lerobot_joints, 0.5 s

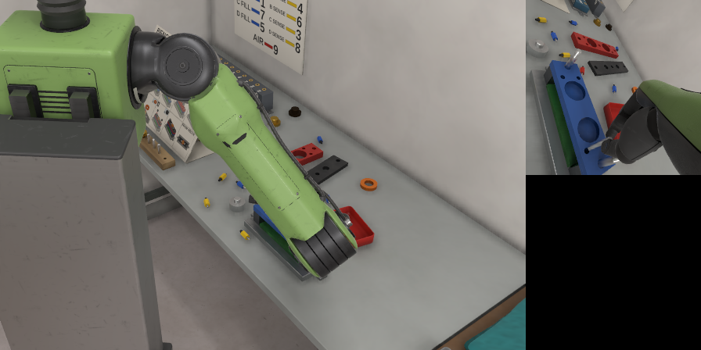R joints -33 40 111 -45 42, 322 -378 132, 2 -16 -99, 98 -21 5, 0, tips 17 37 124, 17 55 125, 6 45 63, -10 43 56. Torso joints 915. Base. Camera -758 -308 1085, 80 2 -60, 4 -100 2
{"j1.pos": -33.2, "j2.pos": 39.9, "j3.pos": 111.4, "j4.pos": -44.9, "j5.pos": 41.7, "grip.pos": 0, "thumb_x.pos": 16.8, "thumb_y.pos": 37.4, "thumb_z.pos": 124.2, "index_x.pos": 17.1, "index_y.pos": 55.3, "index_z.pos": 125.5, "middle_x.pos": 6.4, "middle_y.pos": 44.7, "middle_z.pos": 62.8, "ring_x.pos": -9.9, "ring_y.pos": 43.2, "ring_z.pos": 55.7, "t1.pos": 914.5, "forward.pos": 0.0, "left.pos": 0.0, "turn_left.pos": 0.0}

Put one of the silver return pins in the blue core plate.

{"j1.pos": -29.9, "j2.pos": 36.8, "j3.pos": 109.8, "j4.pos": -50.6, "j5.pos": 42.4, "grip.pos": 0, "thumb_x.pos": 18.5, "thumb_y.pos": 47.7, "thumb_z.pos": 120.9, "index_x.pos": 18.0, "index_y.pos": 45.2, "index_z.pos": 122.0, "middle_x.pos": 6.3, "middle_y.pos": 44.7, "middle_z.pos": 62.7, "ring_x.pos": -9.9, "ring_y.pos": 43.3, "ring_z.pos": 55.7, "t1.pos": 914.5, "forward.pos": -0.1, "left.pos": 0.0, "turn_left.pos": 0.0}
